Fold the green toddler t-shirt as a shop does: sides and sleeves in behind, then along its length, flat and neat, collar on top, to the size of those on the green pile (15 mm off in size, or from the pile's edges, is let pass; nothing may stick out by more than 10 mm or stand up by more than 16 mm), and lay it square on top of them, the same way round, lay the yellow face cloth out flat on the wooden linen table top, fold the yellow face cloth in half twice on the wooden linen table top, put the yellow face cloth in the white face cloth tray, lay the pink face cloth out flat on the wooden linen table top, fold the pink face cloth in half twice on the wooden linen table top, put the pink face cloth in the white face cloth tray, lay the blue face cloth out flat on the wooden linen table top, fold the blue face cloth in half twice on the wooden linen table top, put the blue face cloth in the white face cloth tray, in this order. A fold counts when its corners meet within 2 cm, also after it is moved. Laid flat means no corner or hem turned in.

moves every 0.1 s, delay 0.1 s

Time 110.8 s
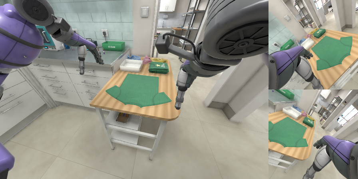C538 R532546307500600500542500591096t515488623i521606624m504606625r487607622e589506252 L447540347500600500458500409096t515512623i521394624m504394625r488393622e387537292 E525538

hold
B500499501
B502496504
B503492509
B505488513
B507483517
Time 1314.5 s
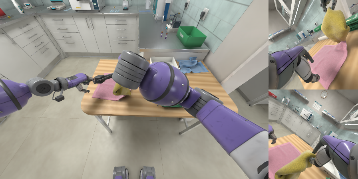C551 R484569331496594534490466594000t515537623i516560625m507545562r490543556e554570290 L429603339519595526447532422031t515485624i515421625m506456575r490460567e372538249 E500552

L503504512493490505500t500502500i500499500
L503504513493490505500t500506500i500494500
L504505513494489504500t500501500i500499500e508505518
L504507513494489503500t500506500i500494500
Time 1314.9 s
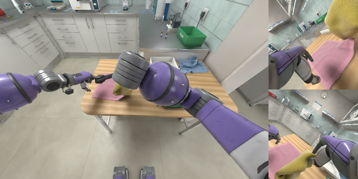C551 R484569331496594534490466594000t515537623i516560625m507545562r490543556e554570290 L429605344510598518456520413039t515490624i515417625m506456575r490460567e374540255 E500552

L504509513494489502500t500501500i500499500
L504511513494490502500t500506500i500494500
L504512512494491502500t500501500i500499500
L503513510495491502500t500506500i500494500
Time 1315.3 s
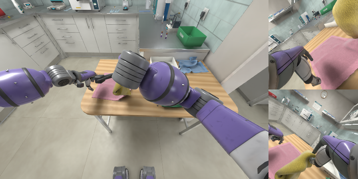C551 R484569331496594534490466594000t515537623i516560625m507545562r490543556e554570290 L431608349504599510469511405045t515494624i515412625m506456575r490460567e378543262 E500552

L503514508495491502500t500502500i500499500
L502516506496493502500t500507500i500494500
L502517505497495501500t500502500i500498500
L501518504498497500500t500506500i500493500
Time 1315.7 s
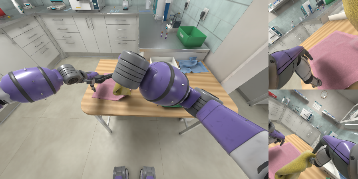C551 R484569331496594534490466594000t515537623i516560625m507545562r490543556e554570290 L432614352501600503480503402052t515499624i515408625m506456575r490460567e383547268 E500552

L502517503499497500500t500509499i500491499
L501512501
hold
hold
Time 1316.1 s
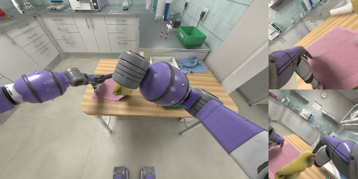C551 R484569331496594533490466594000t515537623i516560625m507545562r490543556e554570290 L433621353501600501485501401067t515509624i515397624m506456575r490460567e386550270 E500552

hold
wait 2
L500501500
L500502500
hold
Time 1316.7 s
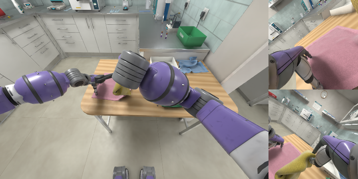C551 R484569331496594533490466594000t515537623i516560625m507545562r490543556e554570290 L432621353501600502485502401069t515510623i515396624m506456575r490460567e386550270 E500552

L500502500
L500502500
L500502500
L500502500
hold
Lt501500500
L500502500500500500500
hold
Li501499500
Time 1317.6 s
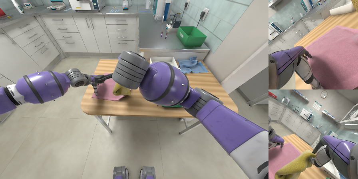C551 R484569331496594533490466594000t515537623i516560625m507545562r490543556e554570290 L433622353501600501484501401070t514511623i515396624m506456575r490460567e386550271 E500552

Lt502498500
hold
L499502500t502496500
R500501501 L497502500500499500500t502496501
L495502501i500501500
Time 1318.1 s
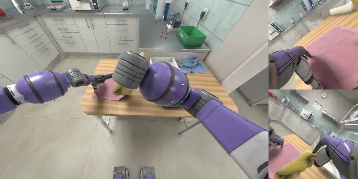C551 R484569331496594534490466594000t515537623i516560625m507545562r490543556e554570291 L432622353501600501485501401069t516509623i516395624m506456575r490460567e386550271 E500552

R501502502499501499500 L493502502500498500500t501497501
R501502502 L492502502
R501502502499500500500 L490502502500497500500t498497500
R500502502499500500500 L490502502
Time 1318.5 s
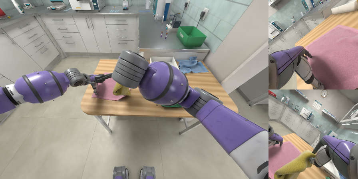C551 R484570332497594533491467594000t515537623i516560625m507545562r490543556e554570291 L430622354501600501486501401067t518508623i516396624m506456575r490460567e386550271 E500552

R501502502498501500500 L489502503501497501500t497498500
R501502502 L489502503501497501500
R501503502498500500500 L489502502500497500500t497499501
R501503502498500499500 L489502502500497500500i499502500
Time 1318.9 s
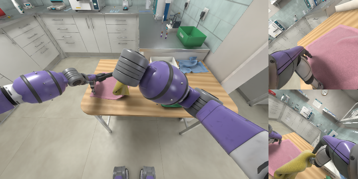C551 R485570332497595531492469595001t515537623i516560625m507545562r490543556e554570290 L427622355500600501491501400067t517508623i516396624m506456575r490460567e385550270 E500552

R501503503 L489502503501497500500i499503500
R501502502499501500500 L489502503501497501500t498498500i499504501
R501503502499501500500 L489502502500497501500i500504501
R501502502498501500500 L489502502t498497500i500504501
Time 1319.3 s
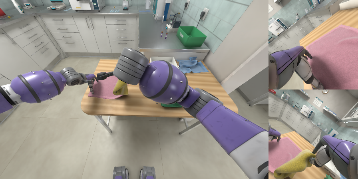C551 R485572333498596528492472596001t515537623i516560625m507545562r490543556e554570290 L422622356500600501495501400065t515508623i515400625m506456575r490460567e385550270 E500552

R500502502 L490502502501498500500i500505501
R500502502 L491502502501498500500i500505501
R500502501499500499500 L492502501500498500500i500504501
R501502501 L493502501i500504501
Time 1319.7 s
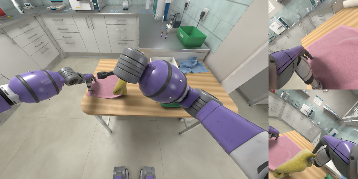C551 R485573334498596527493473596001t515537623i516560625m507545562r490543556e554570290 L420621357500600501497501400061t515507623i515404626m506456575r490460567e384550269 E500552

Li500504501
R500500501
hold
L498503500500499500500
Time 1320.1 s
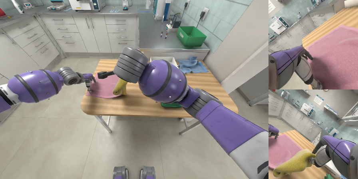C551 R486573334499596526492474596001t515537623i516560625m507545562r490543556e554570290 L419621357500600502498502400060t514506623i515407626m506456575r490460567e384550269 E500552

Lt500499500
Lt501500500
L499503499
hold
hold
Li500501500
Lt502500500
hold
hold
hold
hold
Lt502500500
hold
hold
hold
hold
Lt502500500
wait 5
R503501499499501500500 Li499502501
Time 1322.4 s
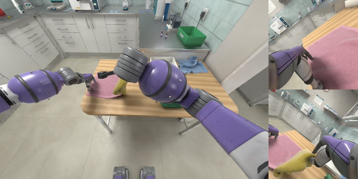C551 R486573334499596526492474596001t515537623i516560625m507545562r490543556e554570290 L419621357500600502498502400060t516506623i516407626m506456575r490460567e384550269 E500552

R507502498
R510504497498501499500e510499498
R512505497498501499500 Li500501500
R513505497497501499500 Li500499499
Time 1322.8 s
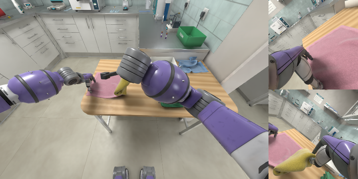C551 R489574333500597524494476597001t515537623i516559625m507545562r490543556e557570290 L419622357501600502498502400060t516507623i515408627m506456575r490460567e384550269 E500552

R514506496497501498500 Li500498499
R515507496497501498500 Li500497499
R516508496497501498500
R516508497496501498500 Lt501500500
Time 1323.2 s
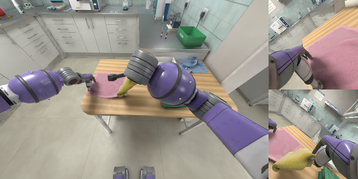C551 R495577331502598521494479598001t515536623i516559625m507545562r490543556e560571288 L419622357501600502498502400061t517506623i515405626m506456575r490460567e384550269 E500552

R517509497496501498500 Lt502500500
R517510497497501497500 Li500500501
R516511496497501496500 Li500501501
R515511496497501496500
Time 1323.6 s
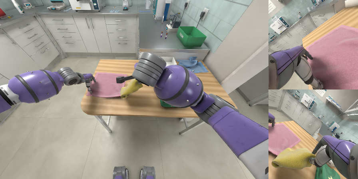C551 R502581329506599516495485599001t515536623i516559625m507545562r490543556e566573285 L419622357500600502498502400061t518506623i515405627m506456575r490460567e384550269 E500552

R515512497497501496500
R515513498497501497500 Li500499499
R514513498497501497500 Lt501500500i500498499
R513513497497501497500 Li500497499
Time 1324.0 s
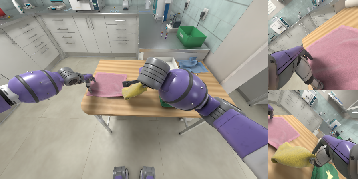C551 R508585328511599512496488599001t515536624i516559625m507545562r490543556e569574283 L419622357500600502498502400061t518506623i515404626m506456575r490460567e384550269 E500552

R512512497498501497500e511499495
R511511498498501497500
R510510499
R508509499498500498500 Li501500500
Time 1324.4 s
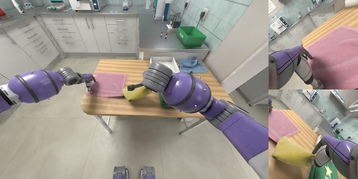C551 R513590327515598509497492600001t515536624i516559625m507545562r490543556e574574280 L419622357500600502498502400062t518506623i515403626m506456575r490460567e384550269 E500552

R506507499498500498500
Rt501512496 Li500501500
R501502500
Li500502501
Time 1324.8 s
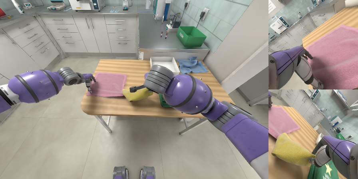C551 R515593326517598507497493600001t515536624i516559625m507545562r490543556e576574279 L419622357500600502498502400062t518506623i516403626m506456575r490460567e384550269 E500552

hold
Li500503501
hold
Li500502500
Li500501500
hold
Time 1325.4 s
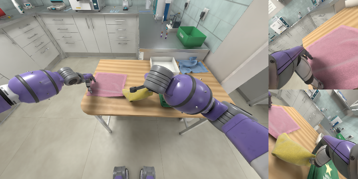C551 R515593326517598507497493600001t515536624i516559625m507545562r490543556e576574279 L419622357500600502498502400062t518507623i516403626m506456575r490460567e384550269 E500552

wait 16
Li501501500
hold
hold
Li500502500
Li500502501
Li500503501
hold
hold
hold
hold
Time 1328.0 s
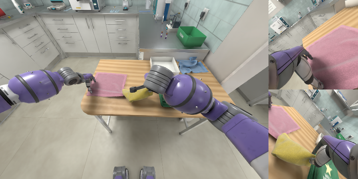C551 R515593326517598507497493600001t515536624i516559625m507545562r490543556e576574279 L419622357500600502498502400061t518507623i515404626m506456575r490460567e384550269 E500552

hold
hold
Li500501500
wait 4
Li499502500
hold
hold
hold
Li500502501
hold
Li501503501
hold
Li501502500
Li500501500
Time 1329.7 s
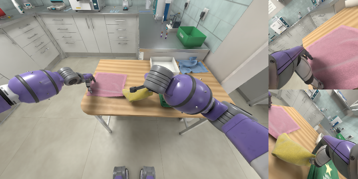C551 R515593326517598507497493600001t515536624i516559625m507545562r490543556e576574279 L419622357500600502498502400061t518507623i515405626m506456575r490460567e384550269 E500552

hold
hold
hold
Li501500500
hold
hold
hold
hold
Li500501500
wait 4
Li500502501
hold
hold
hold
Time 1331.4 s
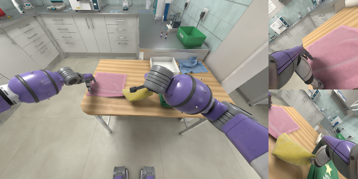C551 R515593326517598507497493600001t515536624i516559625m507545562r490543556e576574279 L419622357500600502498502400061t518507623i515405627m506456575r490460567e384550269 E500552

hold
R500499500501500500500 Li500501500
R500497500 Li500500499
R501496500502500500500 Li500499499
R501494500503500501500
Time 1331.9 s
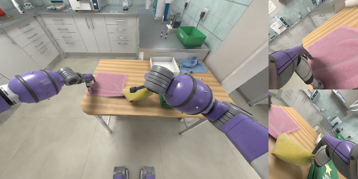C551 R515592326517598509496492600001t515536624i516559625m507545562r490543556e576574279 L419622357500600502498502400061t518507623i515405626m506456575r490460567e384550269 E500552

R501494500503500501500
R500494500503500501500 Li500501501
R500494500503500501500
R500494500503500501500 Li500502501
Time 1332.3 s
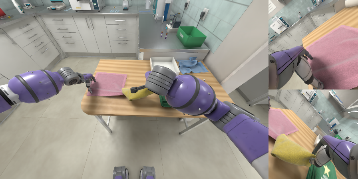C551 R515590327515598513497488599001t515536624i516559625m507545562r490543556e577574278 L419622357500600502498502400061t518506623i515405626m506456575r490460567e384550269 E500552

R501494500503500500500 Li501501500
R501494500503500500500
R501494500 Li501500500
R501494500502500501500
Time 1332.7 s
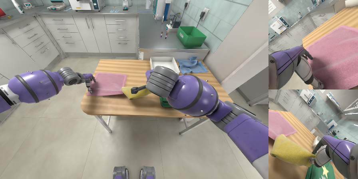C551 R516587326515597517497484599001t515536624i516559625m507545562r490543556e577574278 L419622357500600502498502400061t519507623i516405626m506456575r490460567e384550269 E500552

R502494500503500501500
R502495500503500501500
R502494500503500500500
R502494500503500500500
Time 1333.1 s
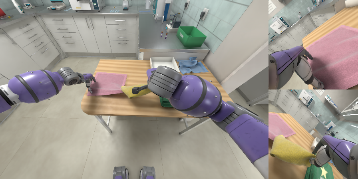C551 R516584327514597521497480598001t515536623i516559625m507545562r490543556e578573278 L419622357500600502499502400061t519507623i516405626m506456575r490460567e384550269 E500552

R502494500i501488496
R503495500502500500500
R504495500502500500500
R504496500502500500500t502512496
